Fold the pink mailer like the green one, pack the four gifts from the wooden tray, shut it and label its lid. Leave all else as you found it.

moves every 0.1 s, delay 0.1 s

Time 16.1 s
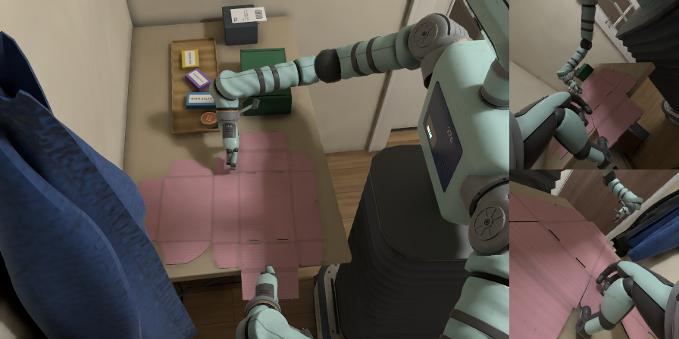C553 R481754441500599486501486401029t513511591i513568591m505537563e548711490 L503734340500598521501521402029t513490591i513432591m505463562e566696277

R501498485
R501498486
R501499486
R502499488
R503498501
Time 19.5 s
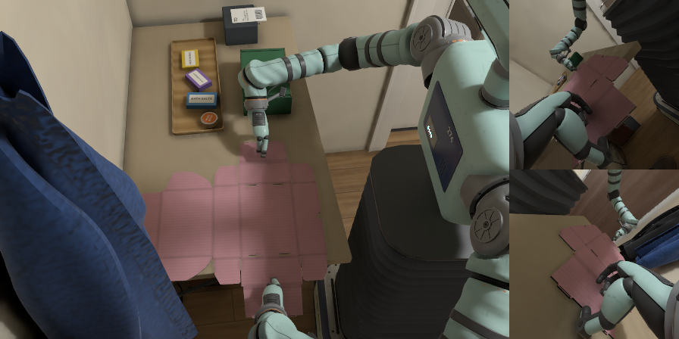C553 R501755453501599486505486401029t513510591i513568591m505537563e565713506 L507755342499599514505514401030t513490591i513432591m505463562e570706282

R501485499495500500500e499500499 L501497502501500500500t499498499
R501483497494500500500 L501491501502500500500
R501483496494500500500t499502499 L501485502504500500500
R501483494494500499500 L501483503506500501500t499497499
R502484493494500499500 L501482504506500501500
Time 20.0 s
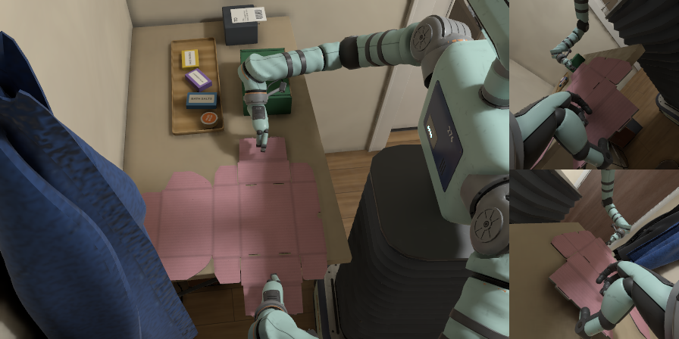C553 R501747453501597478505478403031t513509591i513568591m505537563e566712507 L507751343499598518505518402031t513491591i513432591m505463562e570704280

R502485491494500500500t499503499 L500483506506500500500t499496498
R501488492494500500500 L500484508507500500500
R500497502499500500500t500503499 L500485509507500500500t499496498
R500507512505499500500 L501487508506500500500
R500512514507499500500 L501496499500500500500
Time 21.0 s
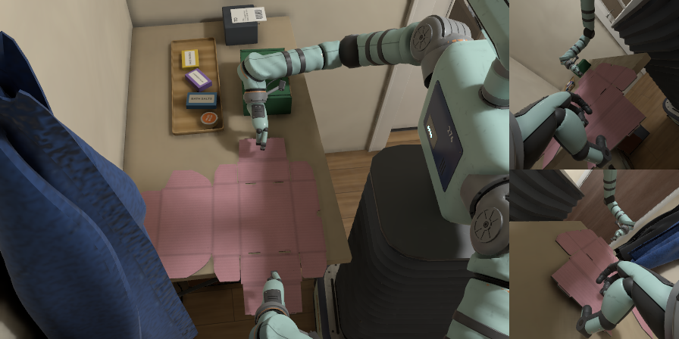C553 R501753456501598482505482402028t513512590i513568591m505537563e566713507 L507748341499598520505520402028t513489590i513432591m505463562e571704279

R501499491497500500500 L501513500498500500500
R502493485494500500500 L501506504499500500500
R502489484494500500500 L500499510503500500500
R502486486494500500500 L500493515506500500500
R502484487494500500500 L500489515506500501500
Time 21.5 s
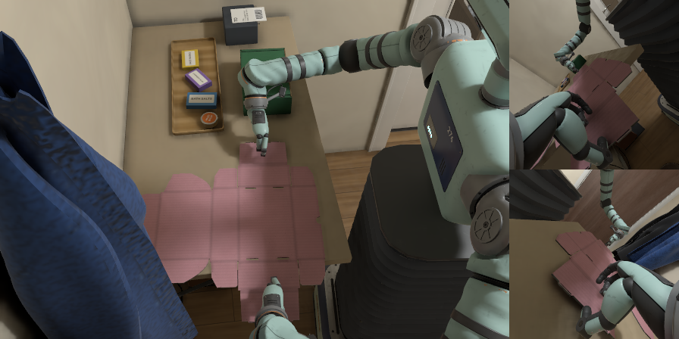C553 R501751450501597475505475403029t513511590i513568591m505537563e566715505 L507753344499598521505521402029t513490591i513432591m505463562e571706282

R502484488495500499500 L500486514506500501500
R501484488496500499500 L501484513506500500500
R501485487497500500500 L501484513505500500500
R502485486497500500500 L500484513504500500500
R502486485 L500485513504500500500
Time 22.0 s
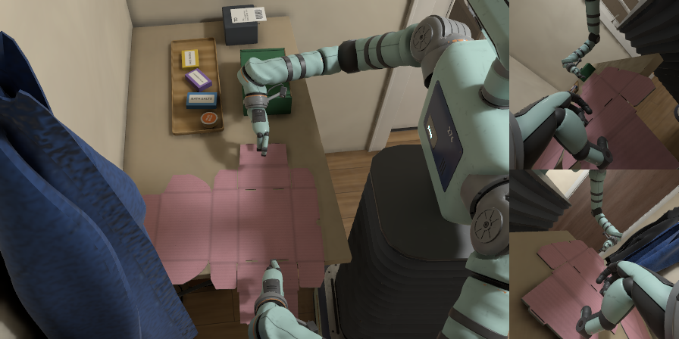C553 R502743442502595468505467406029t513511590i513568591m505537563e564714504 L506746352499595531505531405029t513490591i513432591m505463562e569707283

R502487484 L500485514
R502489486 L500485515502500501500
R501496500 L501487516
R500504515 L501490514
R500507521 L501496501
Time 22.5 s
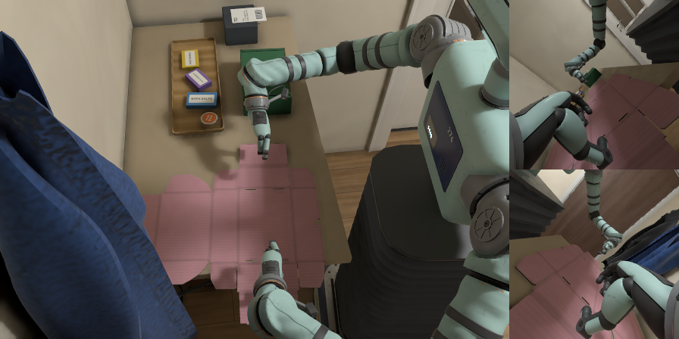C553 R502739438502594467505466406029t513511590i513568591m505537563e563714504 L506739360498594534505534406029t513490591i513432591m505463562e566707284

R500507522501500501500 L502503486
R500506521502500501500 L502507479499500500500
R500505521503500500500 L502507478
R500502522503500500500 L502506478498500500500
R497498521503500500500e499495504 L502505479497500500500
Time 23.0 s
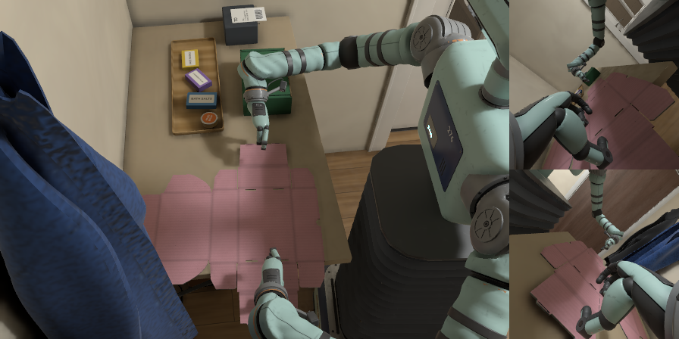C553 R501743450502595469505469405029t513511590i513568591m505537563e566712508 L506741352498594533505533406029t513490591i513432591m505463562e570706281

R482493513503500500500 L502502478497500499500
R466490503 L499498479497500500500
R459491495 L483494485498500500500
R460494488502500500500 L466491492498500500500
R465499479504500501500 L459491501
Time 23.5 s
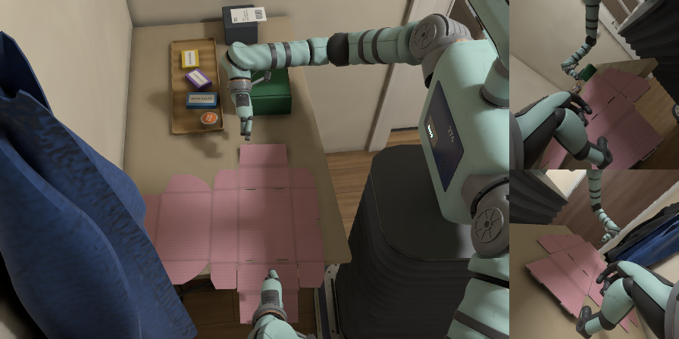C553 R486740453502596472505472404029t513511590i513568591m505537563e550706499 L501741341499596529505529404029t513490591i513432591m505463562e566702282

R473503471506501501500 L459494509499500500500
R484508464509501501500 L464498518497500500500
R493511463510500502500 L471502527494500501500
R498506477507500502500 L481507534491499501500
L489511536489499500500
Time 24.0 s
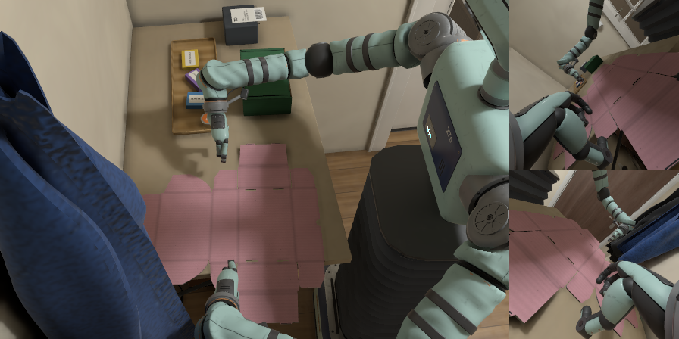C553 R475744437501599485505485401029t513511590i513568591m505537563e540704486 L481741350500597523505523403029t513490591i513432591m505463562e548701296

R501499500 L496507525493500500500
L500501509497500501500
hold
L501498499
hold
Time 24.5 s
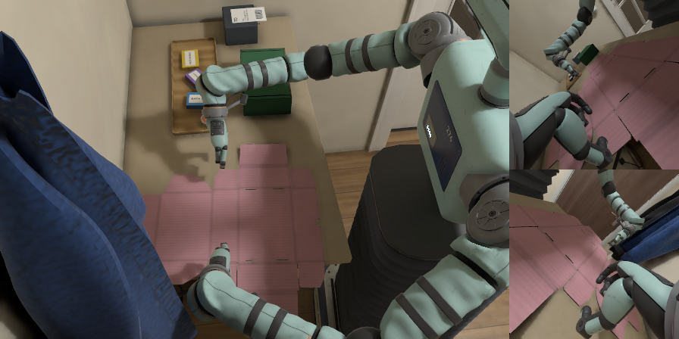C553 R475744436501599486505486401029t513511590i513568591m505537563e540704486 L479744358499599514505514401029t513490591i513432591m505463562e545700300

hold
R511497516497502500500 L505497482503501500500
R521495530494503499500 L510497464505502500500
R528497530495502500500 L517497462505502500500
R531501525497501500500 L523498467504502500500
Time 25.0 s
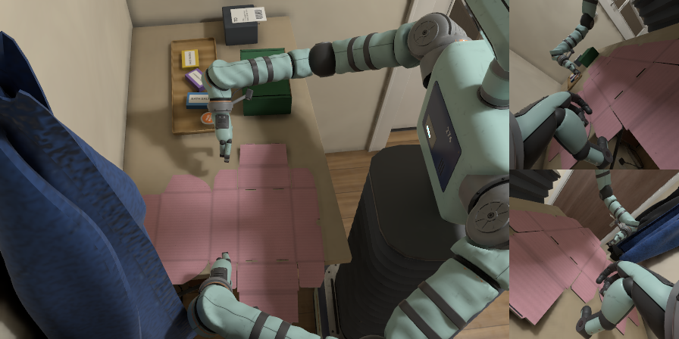C553 R481744444500598481502481402029t513511590i513568591m505537563e549707496 L482744348500598519503519402029t513490591i513432591m505463562e550701293

R533503522 L530502474
R534504520 L537505481501500500500
R534508514503500499500 L540508488504500500500
R532511509507500499500 L539509492507500500500
R520507504505499500500 L524505496
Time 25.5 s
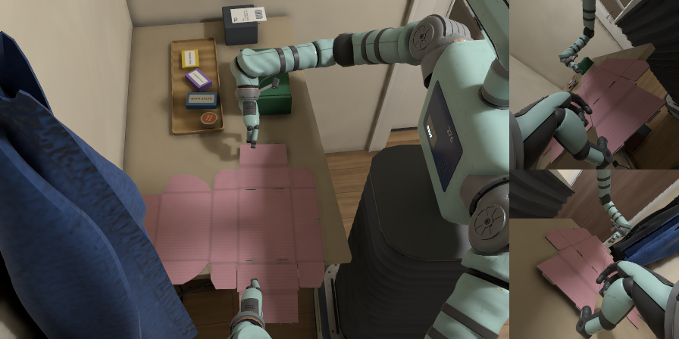C553 R499747455500599483501483401029t513511590i513568591m505537563e565710509 L500747337499597525502525403029t513490591i513432591m505463562e569704281

R507502501 L508501499502501499500
hold
hold
hold
hold
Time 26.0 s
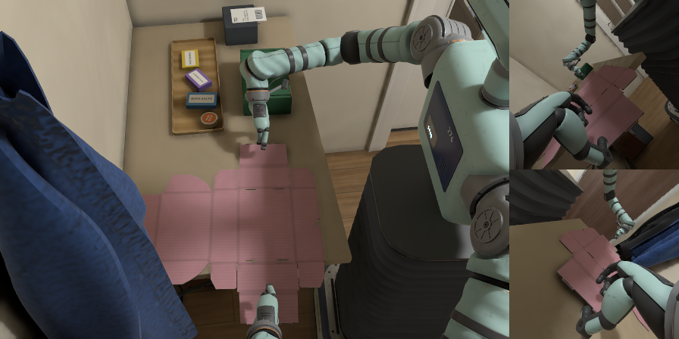C553 R502749455500599486502486401029t513511590i513568591m505537563e566711509 L504748336500596528502528404029t513490591i513432591m505463562e570704280

R502503499 L502506500
R501508497 L502514501
R500510496499501500500 L501516501
R500509497 L501514501501500501500
R501507497 L501510502
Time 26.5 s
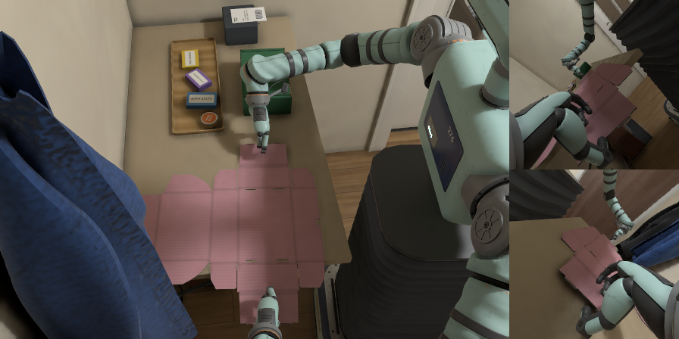C553 R502753454500599485501485401029t513511590i513568591m505537563e567713507 L504754336500596529502529404029t513490591i513432591m505463562e571708283

R501503497 L501505504
R501500497 L502501507
R501499497 L501499509
R501498497 L501499509
R501498498 L501497508
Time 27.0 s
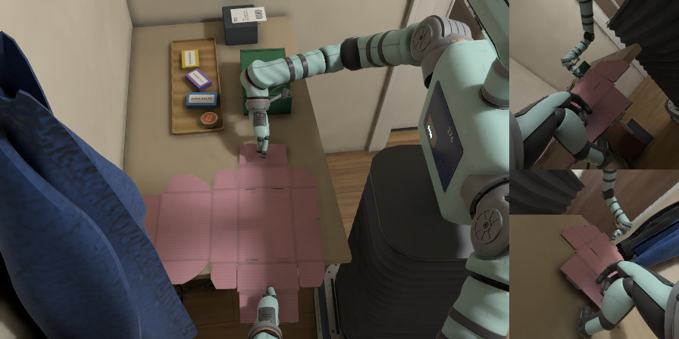C553 R502755452500599485501485401029t513511590i513568591m505537563e567714506 L504756340499596529501529404029t513490591i513432591m505463562e570710284

R501499499 L501492506501500500500
R501498499499500500500 L501487503502500500500
R501493499497500500500 L501485501503500500500
R501487498495500500500 L501486502
R501485497493500500500 L501486504502500500500
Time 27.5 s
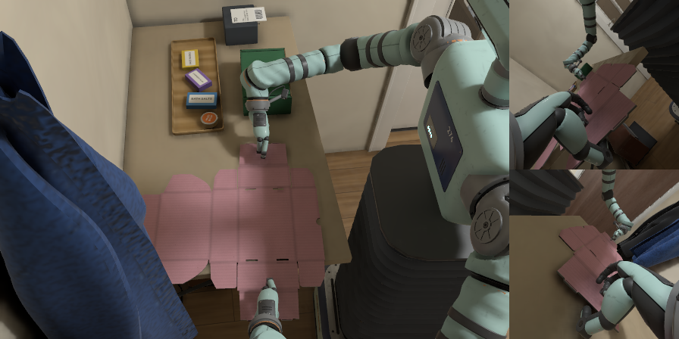C553 R502753451500598482501482402029t513511590i513568591m505537563e567714507 L504752342499595532501532405029t513490591i513432591m505463562e570708283

R501486497493500500500 L500486505503500500500
R501487496493500500500 L500487506503500500500
R501486494493500500500 L501487506502500500500
R501487493494500500500 L501488507502500500500
R501488493495500500500 L501489507502500500500
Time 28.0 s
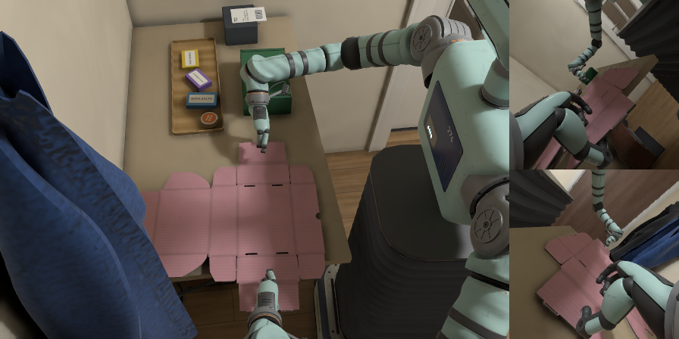C553 R502745448501595469501469405029t513511590i513568591m505537563e567714507 L504745345499593536501536407029t513490591i513432591m505463562e569707283

R501492496 L501493504
L501497501
hold
R501499500
Lt499499500
hold
R501499504502500500500 L501501498
R501500510506499500500 L501506494499500500500
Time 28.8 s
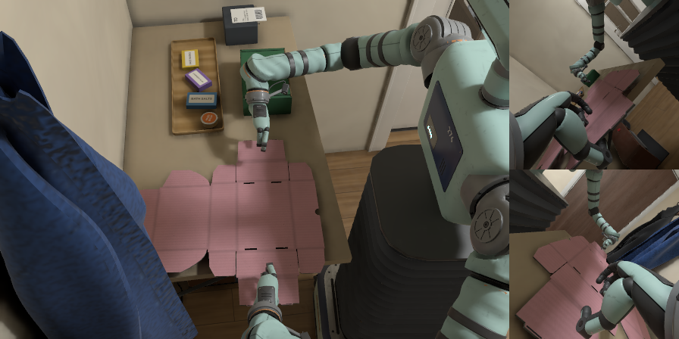C553 R502743448501595467501467405029t513511590i513568591m505537563e567713507 L504743346499593537501537407029t512489591i513432591m505463562e569707283

R501502514509499501500 L500511491498500500500
R501505515509500501500 L500513491497500500500
R501508514509500500500 L501513493497499500500
R501509513508500500500 L502513495497500501500t501501500
R501507510506500500500 L501514497497500501500
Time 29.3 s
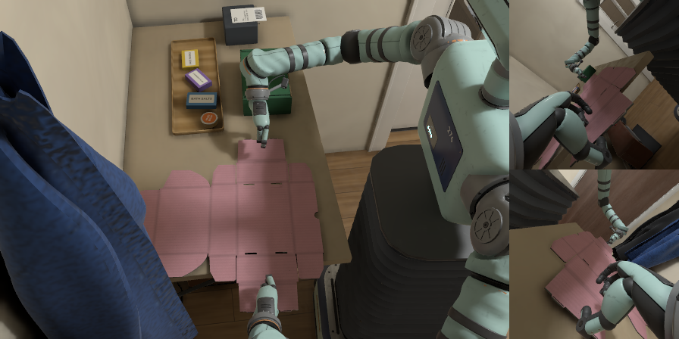C553 R502747456500599483502483401029t513511590i513568591m505537563e567710510 L504751342499595533502533406028t512489591i513432591m505463562e570709284

L501515498497500500500
L501511499497500500500
hold
hold
hold
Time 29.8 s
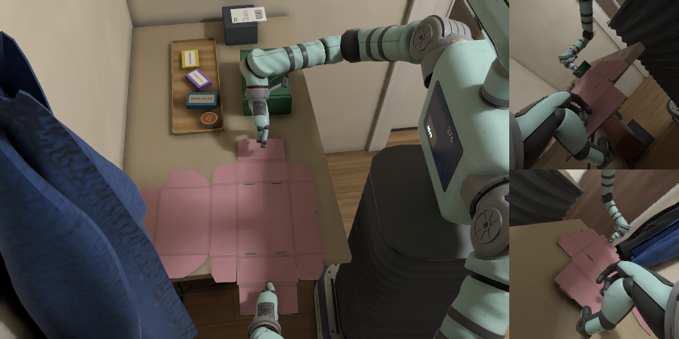C553 R502748457500599486502486401029t513511590i513568591m505537563e567710510 L504756341499596529502529404029t513490591i513432591m505463562e570710285

R499504499 L501498500
R498509499500499500500 L501497500
R497511498e496508490 L501496500500499500500
R497510498 L501496500
R499507497 L501497502
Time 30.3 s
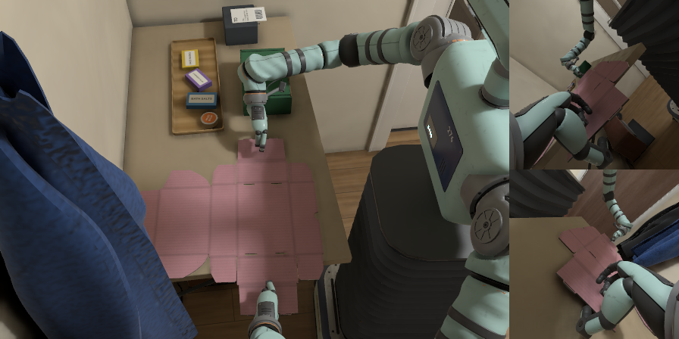C553 R500753456501599485503485401029t513511590i513568591m505537563e565713507 L504755341499596529503529404029t513490591i513432591m505463562e570710284

R501504494 L501498505
R501501493 L501498507
R501499492 L501498508
R501496493499500500500 L500495506502500500500
R501492496498499500500 L500491503503500500500
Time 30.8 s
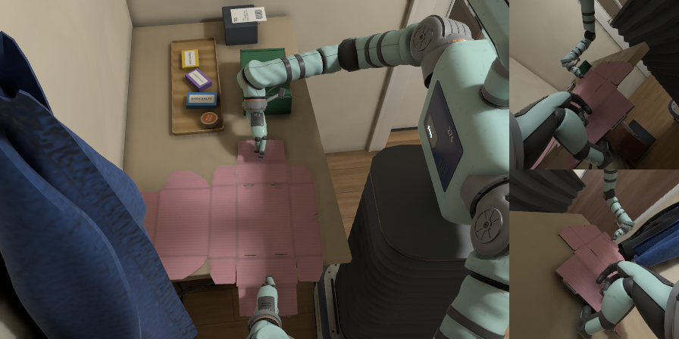C553 R500754453501599485503485401029t513511590i513568591m505537563e565714505 L504754345499595530503530405029t513490591i513432591m505463562e570710285

R501488497496499500500 L501487503503500500500
R501486496493500500500 L501485504503500500500
R501485495492500500500 L501485505t500499500
R501486495492500500500 L501485506502500500500
R501486494493500500500 L501485507503500500500
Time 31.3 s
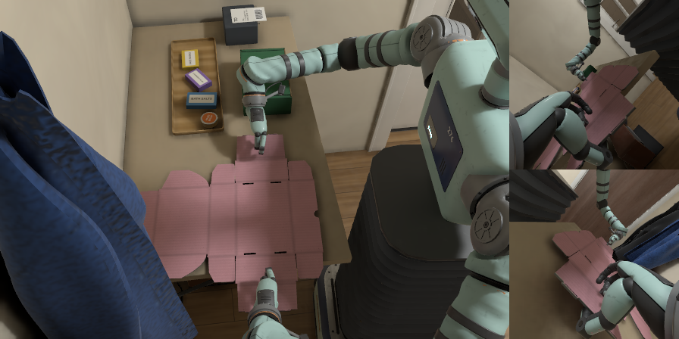C553 R500748450501596474503473404029t513511590i513568591m505537563e565713506 L504747347499594535503535406029t513489591i513432591m505463562e569709284

R501487493494500500500 L501486508503500500500
R502487491495500500500 L501487510t499500499
R502489490497500500500 L501489510501500500500
R501493494 L501492506
R501497498499500500500
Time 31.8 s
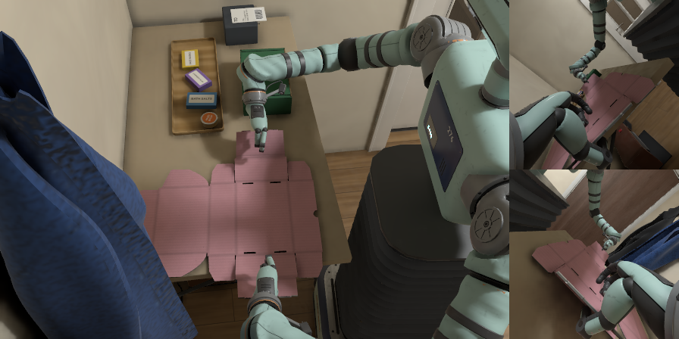C553 R500742446501594467503467406029t513511591i513568591m505537563e565713505 L504742351499593537503537407029t513489591i513432591m505463562e568708284

hold
L501499501
R501499501501500500500 L501499500
R501501508504500500500 L501502493496500500500
R501504515506500500500 L501505485492500500500
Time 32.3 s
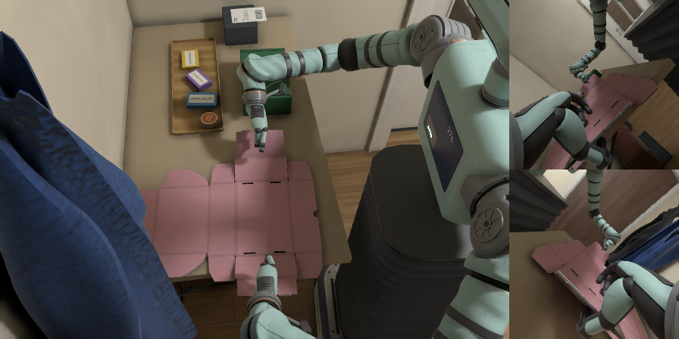C553 R500743447501595468503468405029t513511591i513568591m505537563e565713506 L504742350499594535503535406029t512489590i513432591m505463562e568707284

R501505517507500501500 L501505482491500500500
R501505517507500501500 L502506483491500500500t501500500
R501508514507500500500 L502509486492500500500
R501512510506500500500 L501512490493500500500
R501515506504500500500 L501515494495500500500
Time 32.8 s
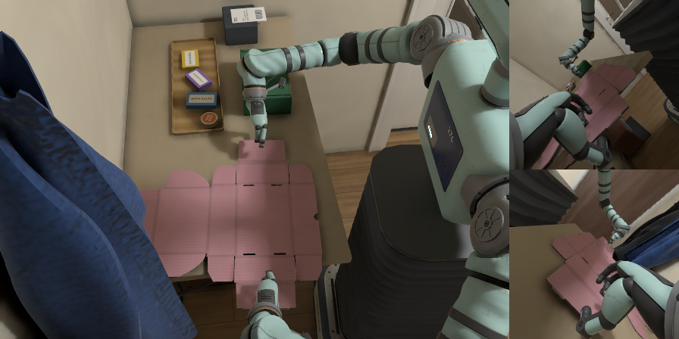C553 R500748455501598480503480402029t513511590i513568591m505537563e565711508 L504748341499598521503521402029t513489591i513432591m505463562e568704281

R501516503503500500500 L501517497497500500500
R501511500 L501512500498500500500
R501506497 L501505504
R501499491497500500500 L501498510503500500500
R502493485494500500500 L500493515506500500500
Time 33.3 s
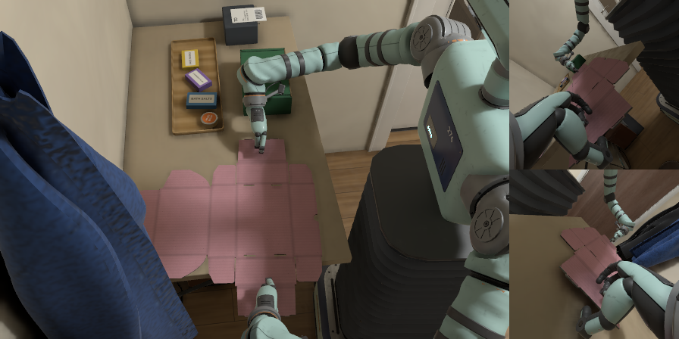C553 R500753454501598481504481402029t513511590i513568591m505537563e566713506 L504753343500598519503519402029t513489591i513432591m505463562e568707283

R502489484494500500500 L500489516507500501500
R501487486494500500500 L501486515506500501500
R501485486494500500500 L501485514506500500500t499499500
R502485485495500500500t500501500 L501485515506500500500
R501485486496500500500 L500485516505500500500t499497499
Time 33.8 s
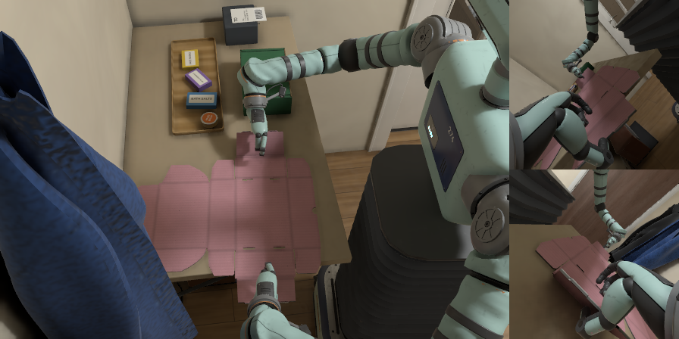C553 R501747446501596471503471404029t513510591i513568591m505537563e565714505 L504746350499595530503530405031t513491591i513432591m505463562e567708285

R501484486496500500500 L500485516503500500500
R501485485497500500500 L501485516502500500500t499497499
R502486484498500500500 L501486517502500500500
R502488482498500500500t499503499m500499499 L501488518502500500500t499497499
R501491482t499504499 L501492516
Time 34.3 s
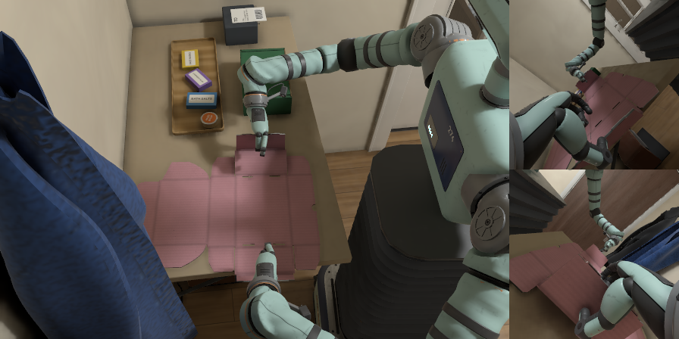C553 R501739439501594467503467406032t513508591i513568591m505538563e563713504 L503739359499594533503533406028t512489590i513432591m505463562e564707286

R500498496t499504499 L500499502t500499500
R500503512e504502501 L501503486
R501506520500500500500e506502503 L502506479500500500500
R502506522501500500500t500501500 L503507479499500500500
R501506522503500500500 L502506479497500500500t500501500
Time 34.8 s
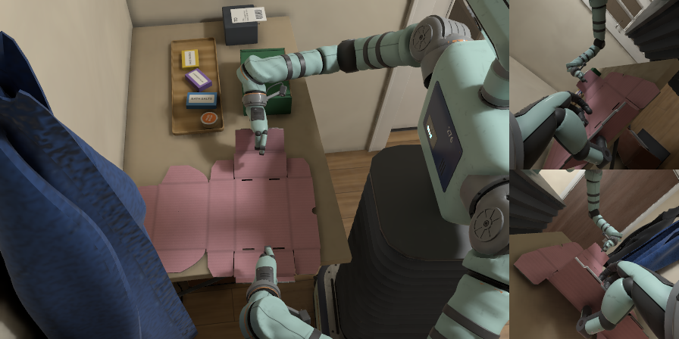C553 R501741444501594467503467406028t513512590i513568591m505536562e565714505 L503741353499594534503534406027t512488590i513432591m505463562e567707284

R500505522503500500500 L501505479497500500500
R500502522503500500500t500499500 L501502478497500500500t501501500
R497498521 L499498479
R483493513502500501500 L483493486498500500500
R467490504503500501500t500499500 L467490494497500500500t500501500
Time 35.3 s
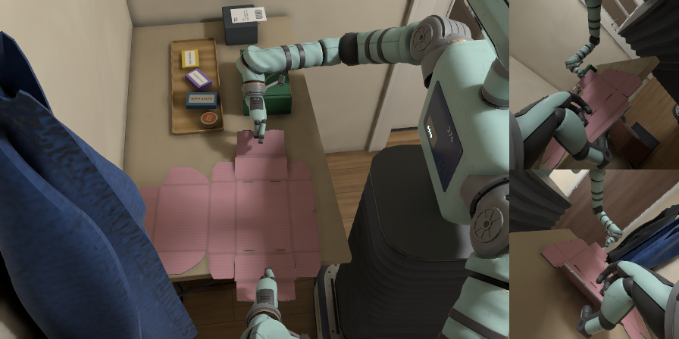C553 R497742455500596471503471404028t513511590i513568591m505536562e563710508 L501742342499596529503529404028t513489590i513432591m505463562e566704282

R458491496 L458491501
R458495489 L457495508
R465498480503500500500 L464499519497500500500
R474502471506500501500 L472502528494500501500
R484507464509500501500 L482507534491499501500
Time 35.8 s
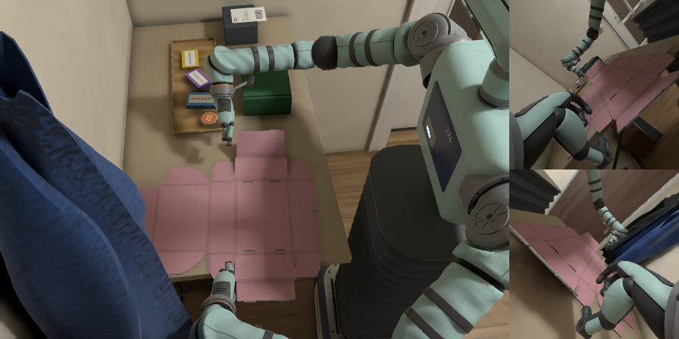C553 R476741447501597476504476403029t513511590i513568591m505536562e544704493 L479741349500597524502524403029t513490591i513432591m505463562e547700297

R492511464510501501500 L491510536490499501500
R498507477507501501500 L497506523493500501500
R500501492 L500501508
L501499502
hold
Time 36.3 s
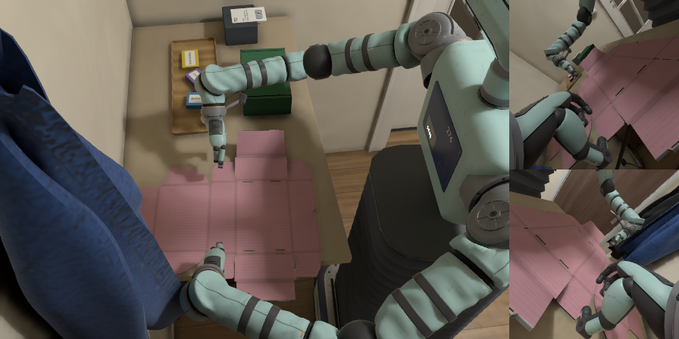C553 R474744437501599486503486401029t513511590i513568591m505536562e540704486 L476744358500599514503514401029t513490591i513432591m505463562e542700303

R502500501t501502500i500497500 L501499500t500498500i500503500
R501504502t501503500i500498500 L500504501502500500500t500497500i500502500
R501509503t501509499i501491498m500500499 L499509503505500500500t501491499i501509498m500500498
R500511504t500503500i500497500m500500501 L499511504506500500500t500496500i500503500m500500501
R500511504t500507499i501493498m500500499 L500511504506500501500t501493499i501507498m500500499
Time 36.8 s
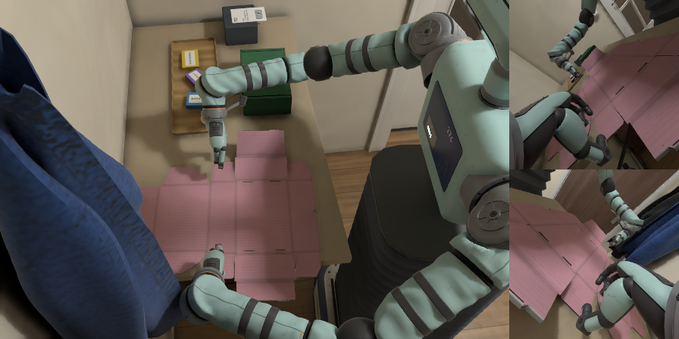C553 R474748438501599486503486401020t514517590i514562590m505536562e540705485 L476748359500598520503520402020t513484590i514439590m505463561e542703306

R501511503t500498500i500501501m500500501 L500511503506500501500t500502500i500498501m500500501
R501510503500501501500t500501500i500497500m500500499 L500510502506500500500t500499500i500503500
R501508502t500497500i499503501m500500501 L500508501505500500500t500503500i499497501
R501505501 L501507500505500501500
R501504501 L502507500506500501500
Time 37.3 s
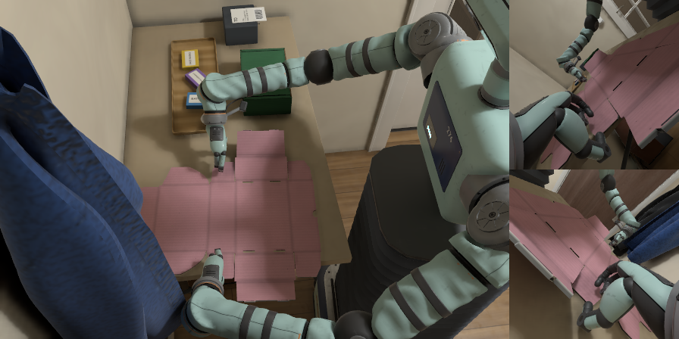C553 R473754440500599486502486401020t513516590i514562591m505536562e541706484 L475754361499595531502531405021t513484590i514438591m505463562e543707310

R501504499 L502507501505500500500
R501501494 L501505505503500500500
R501498491 L501502509
R501498494t500500501
R502496498 L501497502
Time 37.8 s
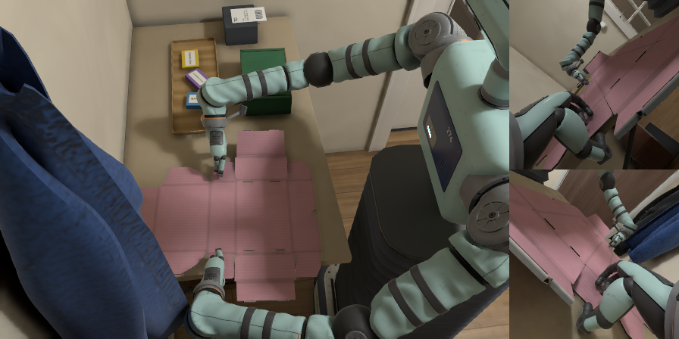C553 R473755437500599486502486401022t513515590i514563591m505536563e540707482 L475757363499593536502536407022t514485590i514437591m505463562e543709313

R502491498 L501489502499500500500
R502485497 L501480504497500500500e498491491
R502482496 L502478506495500500500e496489491
R501483495 L502479507494500500500t500499501
R501484493 L501481509492500500500
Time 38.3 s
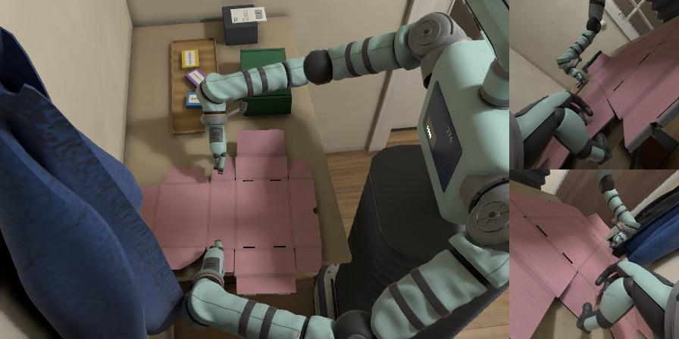C553 R474749435500599486502486401022t513515591i514563591m505536563e540705484 L475749366499596529502529404022t514485590i514437591m505463562e542705309

R502485491501500500500 L500484509491500500500
R501486489503500500500 L500486510492500500500
R501488488504500500500 L501487510492500500500
R502490486504500500500 L501489511492500499500
R502491484505500500500 L501492512492500499500
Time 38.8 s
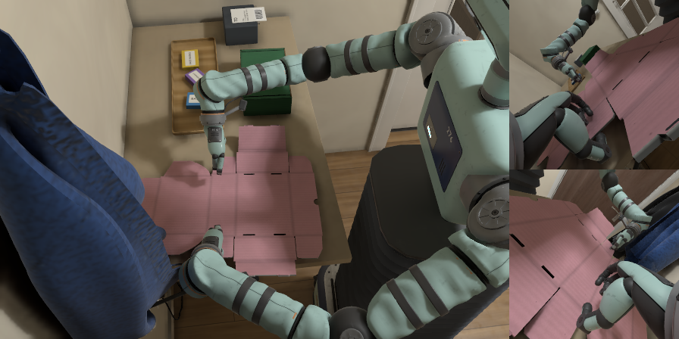C553 R474742429500600492502492400022t513515591i514563591m505536563e538703483 L475742371500599513502513401022t514484591i514437591m505463562e538699310

R501493483506500500500 L500494515491500500500t500500499
R501496483506500500500 L500495517491500500500
R501498483506500500500 L501497520491500500500
R502499484505500501500 L501499522493500500500
R502501485498500501500 L501500520501500501500
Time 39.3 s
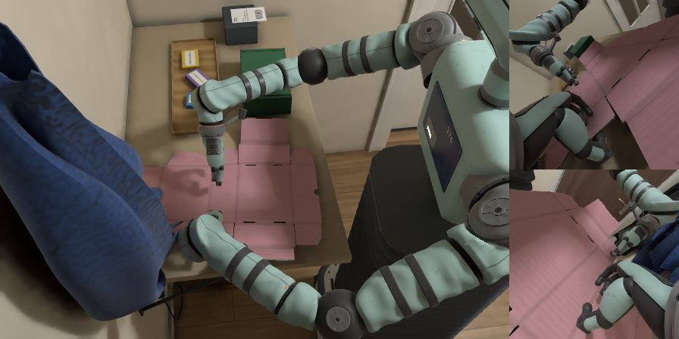C553 R474741420499600503502503400022t513515591i514563591m505536563e534700477 L475741380501600497502497400022t514485590i514437591m505463562e533694317

R502502487490500500500 L501502515509500501500
R501503490486500500500 L501503511514500500500
R501504492485500500500 L501504507515500500500
R502504494484500500500 L501504506516500501500
R502504495484500500500 L501504505516500501500
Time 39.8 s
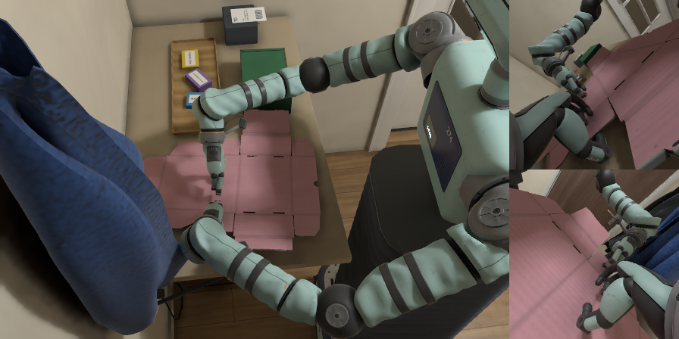C553 R474744414500598478502478402022t513515591i514563591m505536563e537706475 L474743387500598521502521402022t514485590i514437591m505463562e536702319

R501505496484500500500 L502505504516500501500
R501507497485500500500 L502507503515500501500
R502509497486500500500 L502510502514500500500
R502512498488500500500 L501511501512500500500
R501513499493500500500 L501512502508499500500
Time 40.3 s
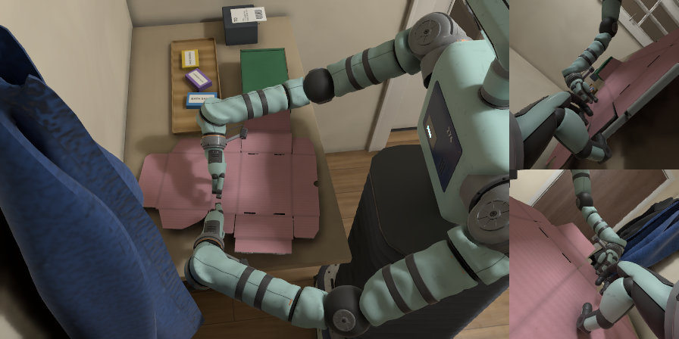C553 R474749411500588453502453412022t513515591i514563591m505536563e540712470 L474748389499588547502547412022t514485590i514437591m505463562e540710323

R501510499497500500500 L502511501
R502496502501500500500 L502496498499500500500
R502482506505500500500 L501479495496500501500t500500501
R501478509509500500500 L501477491490500500500
R502481511513500500500 L502482488486500500500
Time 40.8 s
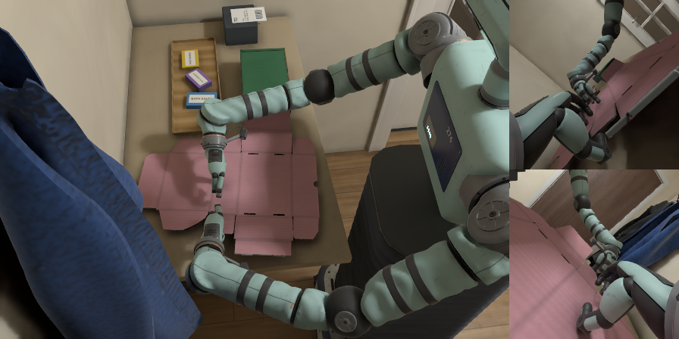C553 R474746413501590457502457410022t513515591i514563591m505536563e540711473 L474745387499590543503543410022t513485591i514437591m505463562e540708320

R501486514516500500500 L502486486484500500500e492480485
R501489515516500501500 L501488485484500499500t500500499e491479488
R501484515515500501500 L501484485485500499500e491479489
R503478515513500500500 L504478485487500500500e493479487
R518476515 L519476486492501500500e504486476
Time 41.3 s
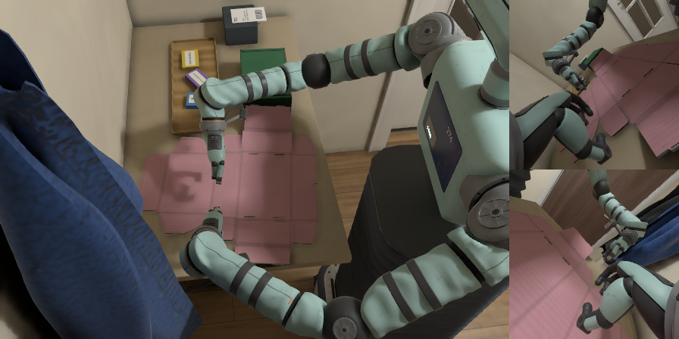C553 R474738422500599484502484401022t513515591i514563591m505536563e537703481 L475738378499599516503516401022t514485590i514437591m505463562e536698311

R535478514502500500500 L535479488e514495468
R544485513 L545486489e521501465
R547492514 L548491489
R547497514 L547496488501500499500
R545500514 L546499488
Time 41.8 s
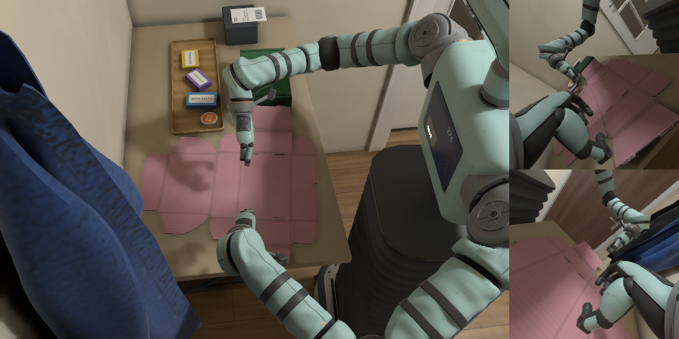C553 R496731430498599487502487401022t513515591i514563591m505536563e551706500 L498731371499599513503513401022t514485590i514437591m505463562e548697292

R545504514 L545504488
R545507514 L546508488
R545509514 L546509488
R544512514500499499500 L544511488
R535522513 L536522489
